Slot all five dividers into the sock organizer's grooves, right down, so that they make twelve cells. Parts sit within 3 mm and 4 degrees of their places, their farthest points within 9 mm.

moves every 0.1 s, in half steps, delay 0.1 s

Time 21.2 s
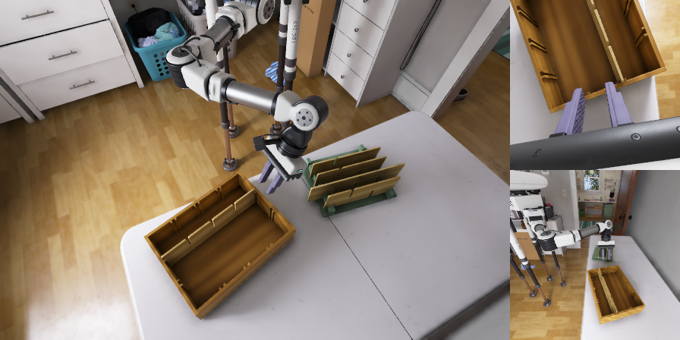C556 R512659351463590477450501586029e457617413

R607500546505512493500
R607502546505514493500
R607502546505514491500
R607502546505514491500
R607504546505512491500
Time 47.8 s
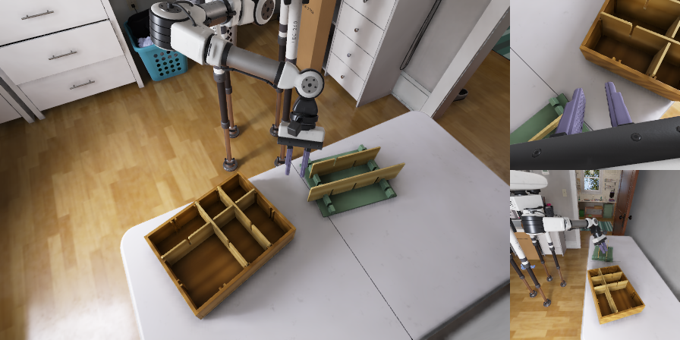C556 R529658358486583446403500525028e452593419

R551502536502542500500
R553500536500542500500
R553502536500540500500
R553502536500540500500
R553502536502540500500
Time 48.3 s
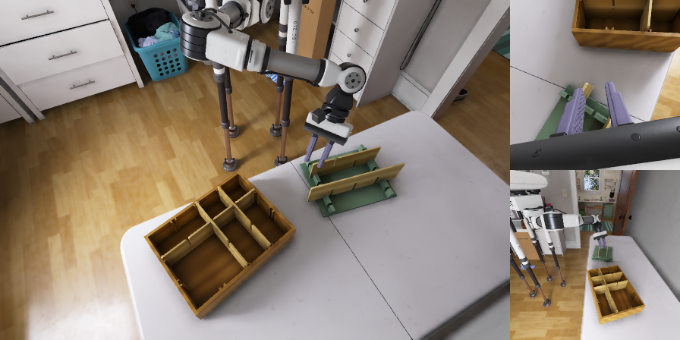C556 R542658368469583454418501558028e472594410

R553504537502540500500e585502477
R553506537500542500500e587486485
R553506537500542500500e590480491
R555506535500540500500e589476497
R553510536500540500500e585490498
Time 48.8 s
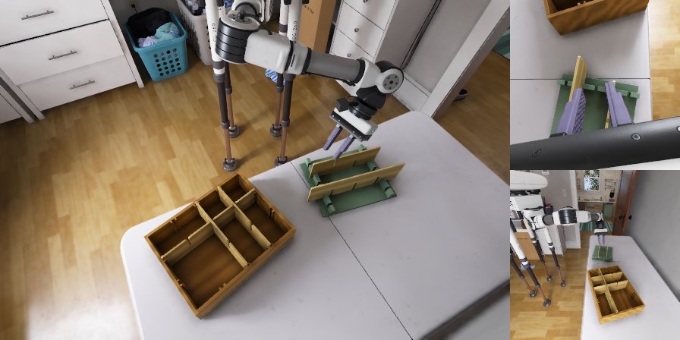C556 R555659377455584469444501583028e494591406

R553514537500540500500e579496501
R555526539502538500500e577506501
R555532535500532500500e571512502
R539536526500520500500e553508503
R520532513e532494507
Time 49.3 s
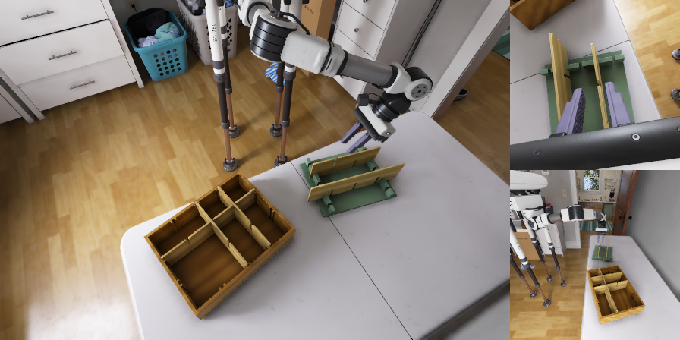C556 R569666386447583483471501596028e512592407

R507518503e515490505
hold
hold
hold
R500512500
R500524500
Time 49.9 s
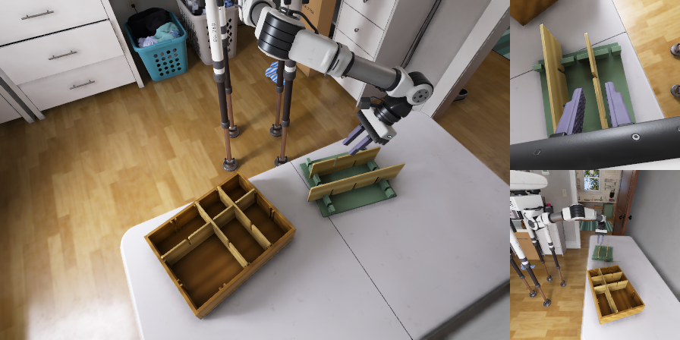C556 R569669387448584484471501596028e514591407

R500540500500502500500
R500548498
R500550500
R500544500
R500536500
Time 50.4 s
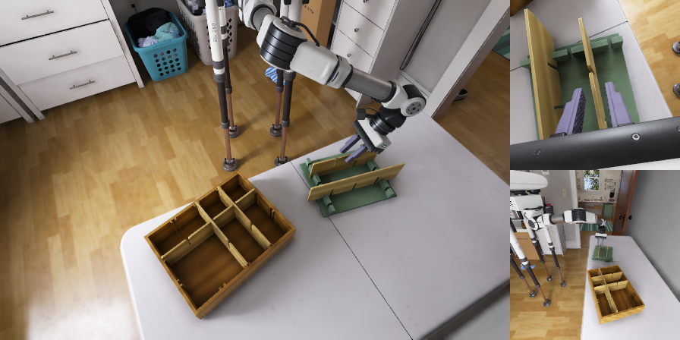C556 R569680387447584484472501596028e516598406

R500528500500500498500
R500516500
hold
hold
R500500500500500500472
hold
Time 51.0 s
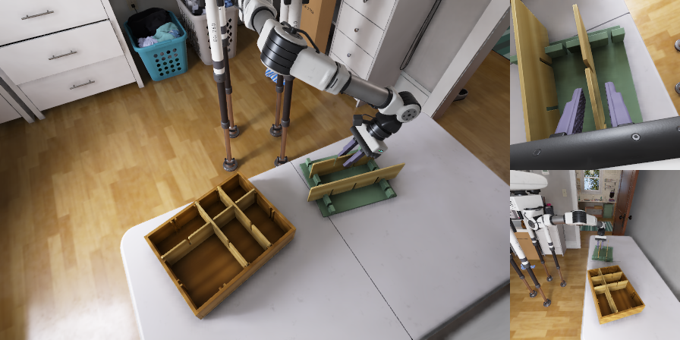C556 R569684386448584484472501596028e516600406

hold
hold
hold
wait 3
R500488500
R500472500
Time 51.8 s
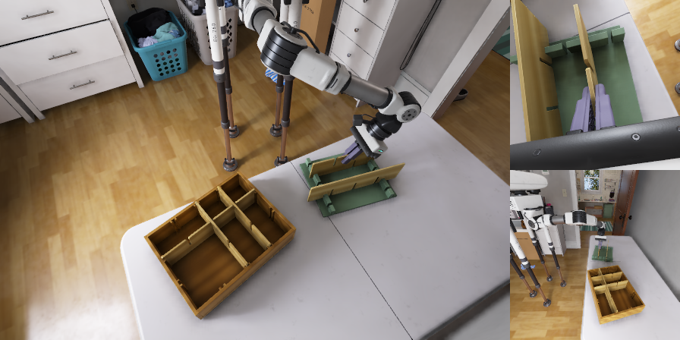C556 R569683386448584484472501596004e516599406

R500450500
R500432498
R493412495
R482400487500498502500
R459404473500490502500
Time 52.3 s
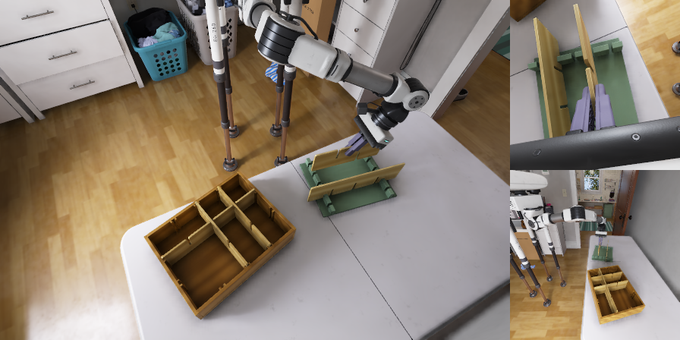C556 R568667386448584484472501596004e512589408

R440420460500482500500
R431444451500472500500
R430462449500464500500
R432478449500460500500e412496505
R432484449500460500500e405510504
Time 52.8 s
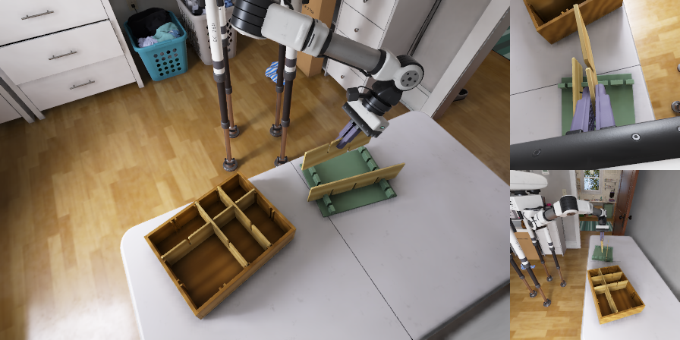C556 R553651375453584473451501587004e493579411

R430492449500462500500e406514508
R430494449500462500500e407518514
R433496451500460500500e403528517
R433498451500460500500e400538519
R433498451500460500500e409532524
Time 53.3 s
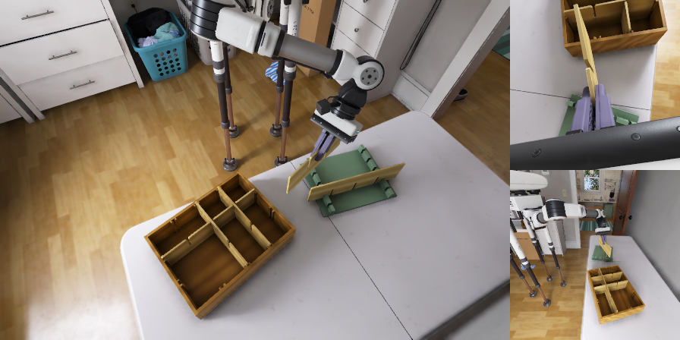C556 R536649362465584459424501565004e468585414

R431500451500462500500
R431500451500460500500
R433500451498460500500
R433500453498460500500
R433502453500460500500
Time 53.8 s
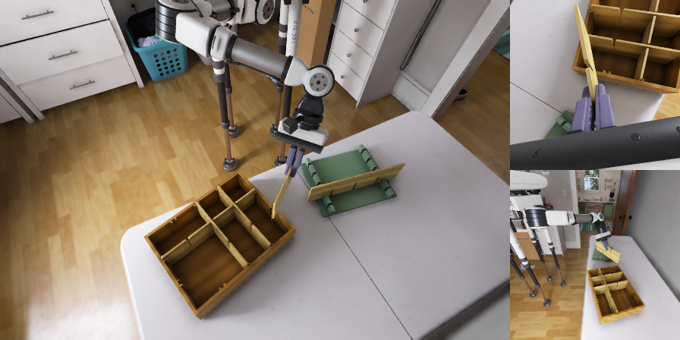C556 R519649349481584449406500535004e448589423

R431500453500460500500
R433500453500460498500
R433500453500462498500
R433500453500460500500
R433500453498460500500
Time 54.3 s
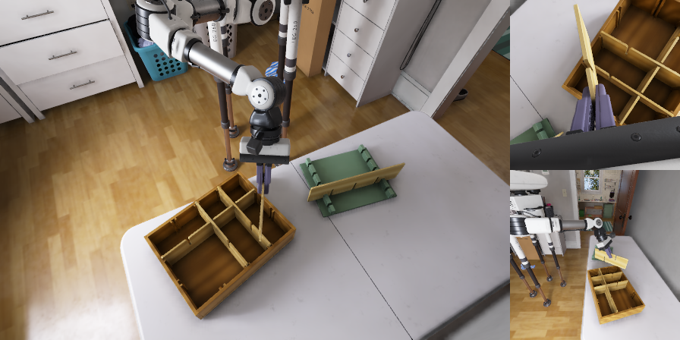C556 R501650337500584446400501501004e435595432

R431500455498460500500
R431502455498460500500
R433502455500460502500
R431506455500460502500
R434508457500460500500
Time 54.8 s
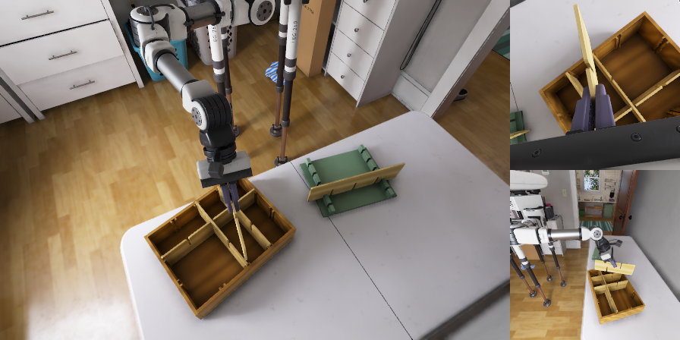C556 R484650325518584449406501467004e431605435

R432512457498460500500
R434516457498462500500
R434528457498468502500
R438538460498474502500
R457540473
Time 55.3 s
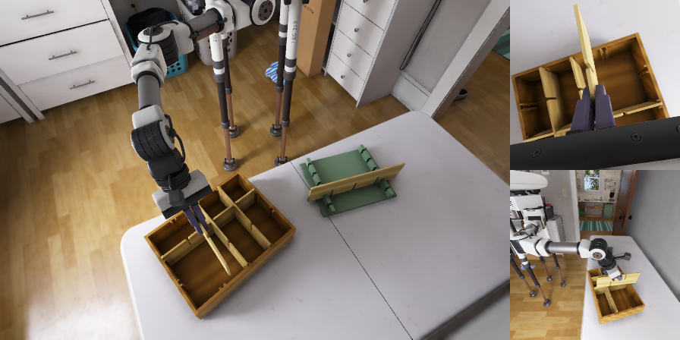C556 R467655313534584458421501439004e437615427

R480534487500494500500
R493518497
hold
hold
hold
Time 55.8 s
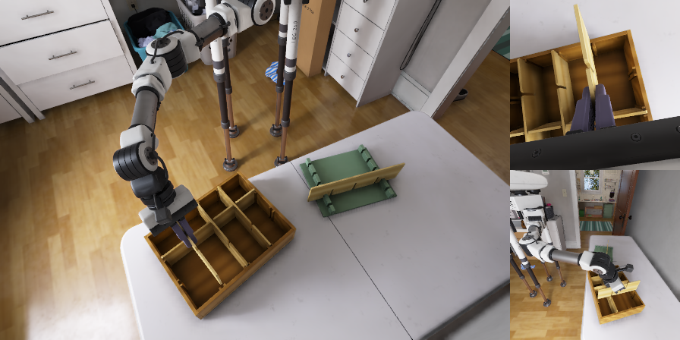C556 R463660311536584459424501435004e439617426

R500506500
R500514500
R500520500
R500522500
R500524500
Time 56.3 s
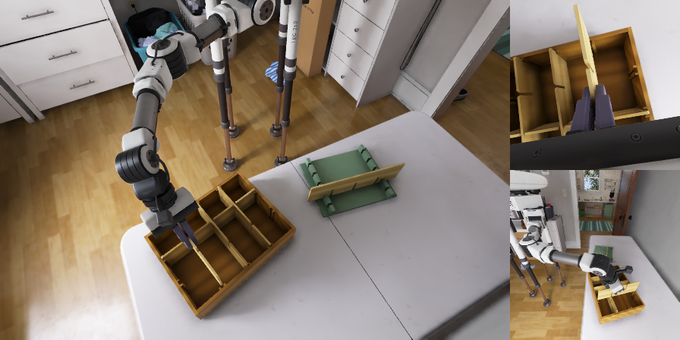C556 R463664311535584459424500435004e439619426

R500524500
R500524500
R500532500
R500542500500500500500
R502546500
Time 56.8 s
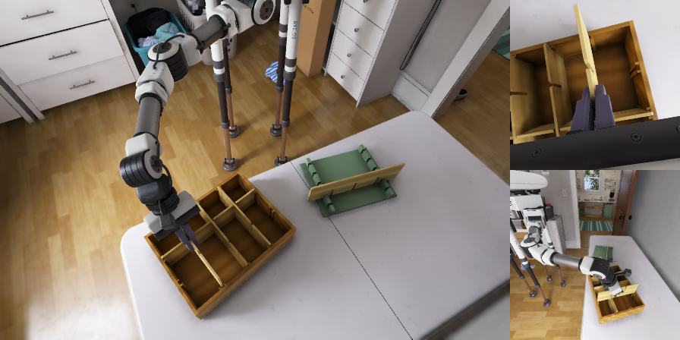C556 R463669311535584459424500435004e439622426

R500554500
R498556500
R498560502
R498556502
R498552502
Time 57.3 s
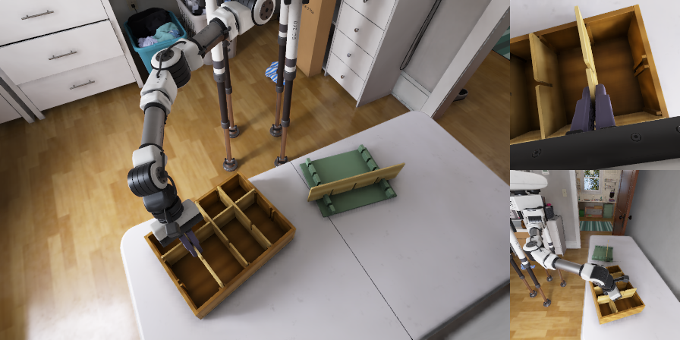C556 R463679311536584458424500435004e440627426

R498542500
R498536500
R498530502
R498526502
hold
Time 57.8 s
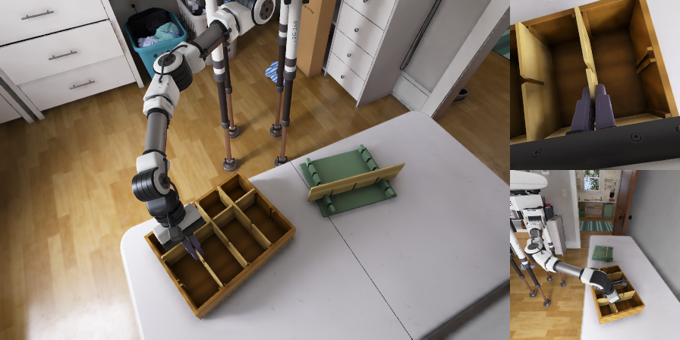C556 R463684311536583458424500435004e440630426

hold
hold
R500514500
R500506500505500503524
R500504500
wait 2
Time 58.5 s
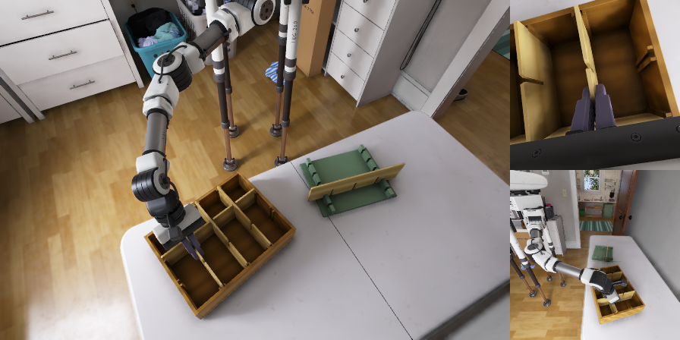C556 R463684311536583458424500435005e440630426

hold
hold
hold
hold
R500488500
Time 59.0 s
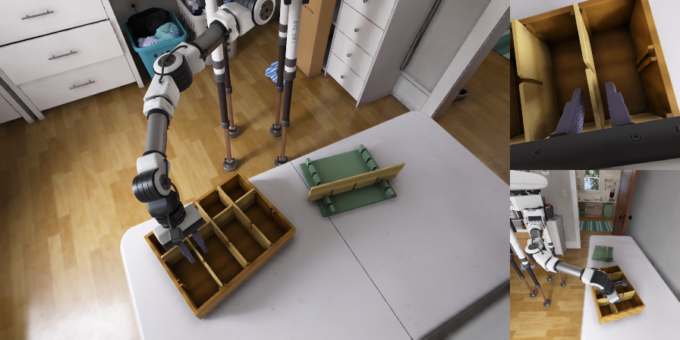C556 R463684311535584459424500435028e441629426

R500470502
R507442503
R515422507
R542412517498492498500
R564418530498484498500
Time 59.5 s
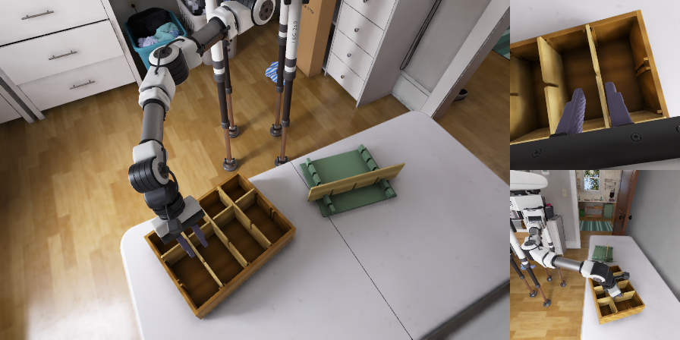C556 R467669313536584459425500434028e438622427

R586436540498476498500
R599454546497470496500
R606472551497468494500
R610482550499468494500
R610490552499468496500
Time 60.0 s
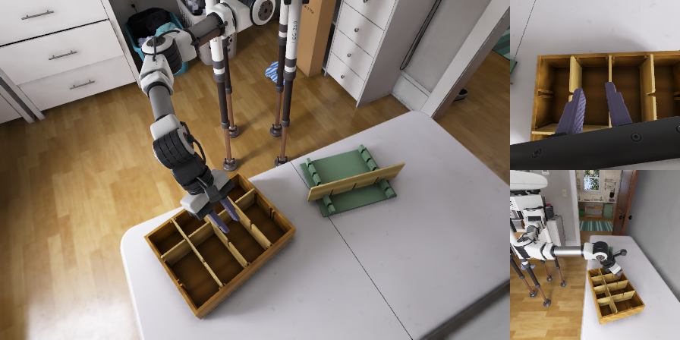C556 R491658324547582467443500418028e435619430

R610496552499466496500
R610498552497466496500
R610500552497468494500
R609498554499468494500
R609498554499468494500
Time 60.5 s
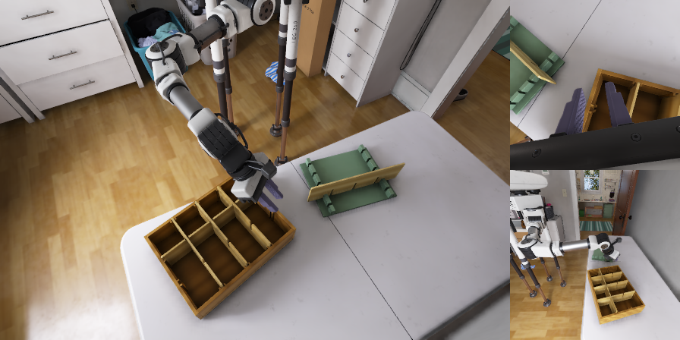C556 R519658338557580481469500405028e438622427

R608498552499466496500
R608500552499466496500
R607500553501468496500
R607500555501468494500
R607502555499468494500
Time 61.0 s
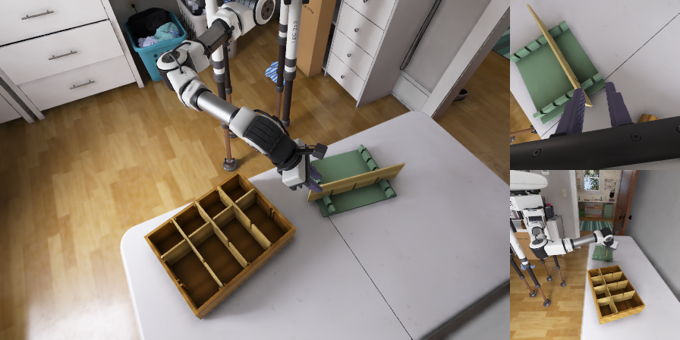C556 R547657352563577499497501400028e448625419

R607506555499468496500
R607512553501468496500
R602518551501470496500
R591530547501476496500
R578538539502482498500
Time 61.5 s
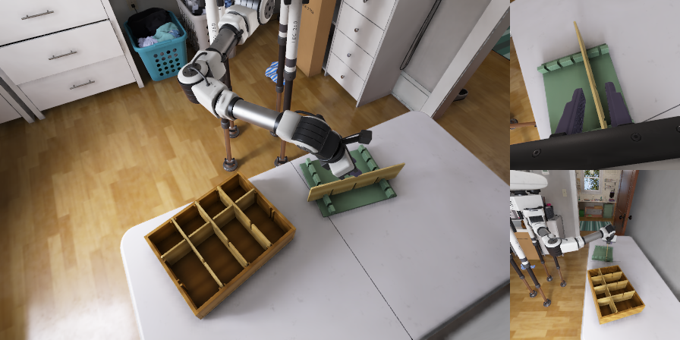C556 R573661366564575516524500403028e463628411

R549538524500490498500
R524530510
R505518503
hold
hold
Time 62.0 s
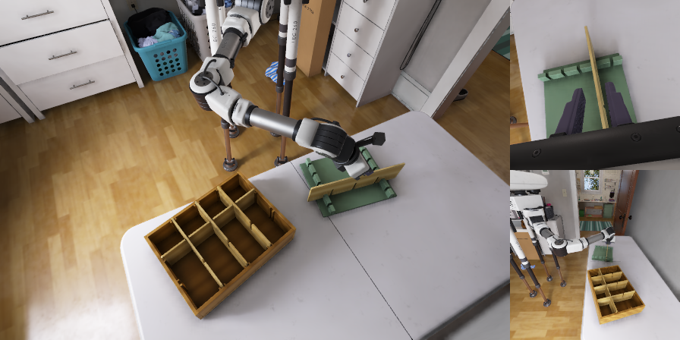C556 R580668369564575519528500404028e467632410

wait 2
R500510500
R500522500
R500540500
R500548498
R500552500
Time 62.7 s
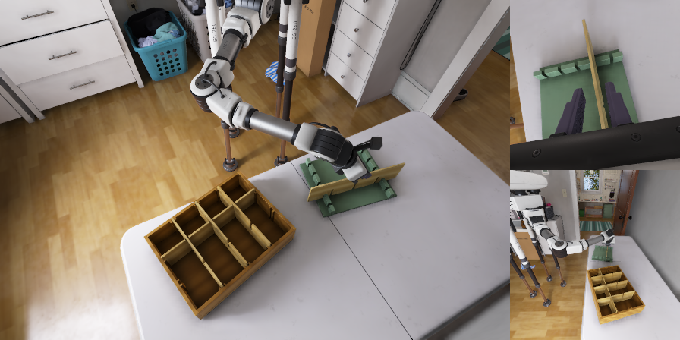C556 R580675369564575519528500404028e467635411

R500546500
R500536500
R500528500
hold
R500506500
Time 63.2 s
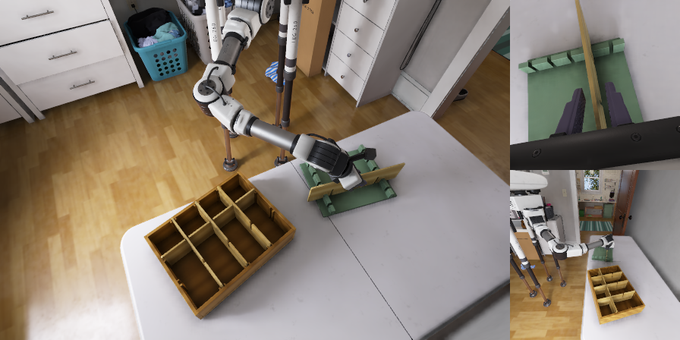C556 R580683369564575519528500404028e468640412

R500500500
R500500500502500500472
hold
hold
hold
hold
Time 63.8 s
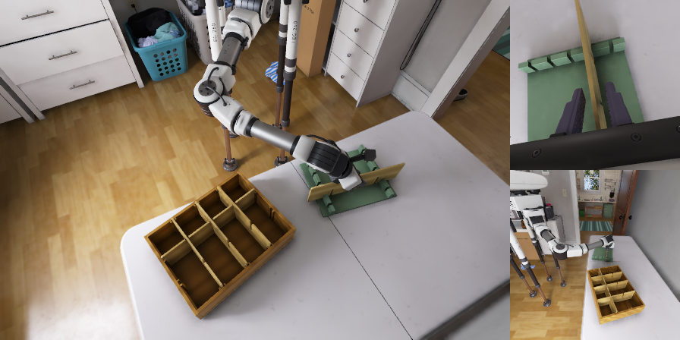C556 R580683369564574519528501404014e468640412

hold
hold
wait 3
R500488500
R500472500
R500450500
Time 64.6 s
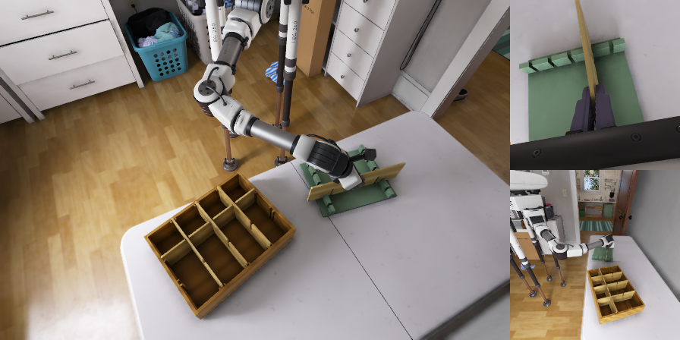C556 R580681369564574519528501404005e468639411

R498432498
R491414493500506500500
R482408487500516500500
R475422482500528500500
R470442479500534500500
